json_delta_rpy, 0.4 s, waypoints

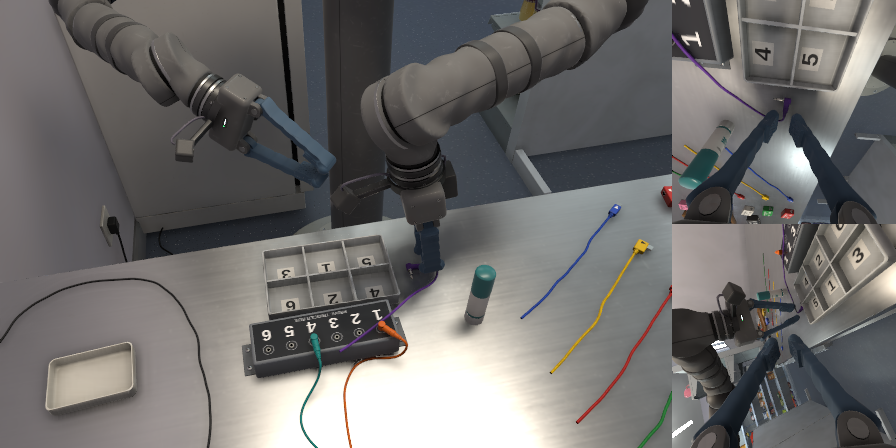R 569 76 122, 19 90 -39, -6 -38 -92, 14. L 605 239 29, -7 18 -98, -93 -36 0, 17. Camera 1134 256 632, -67 -19 -72, -25 97 -2

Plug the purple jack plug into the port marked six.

{"right": {"position": {"x": 0.0, "y": 0.2, "z": 0.0}}, "left": {"position": {"x": -0.3, "y": -0.4, "z": -17.2}, "rotation": {"roll": 0.2, "pitch": 0.0, "yaw": 0.2}}}
